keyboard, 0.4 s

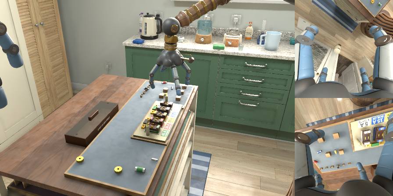R 103 547 1194, 0 100 0, -98 0 -21, 155, tips 0 -90 179, 145 0 158, 0 85 179, -147 0 157. L -295 153 355, 0 100 0, 49 0 87, 195, tips 0 110 179, 110 0 179, 0 -110 179, -110 0 179. Base. Camera 664, -1 46 89, 100 2 0

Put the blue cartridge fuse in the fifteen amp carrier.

R> d14 f3 w66 e10 x27 thumb 0 9 0 middle 0 -13 0
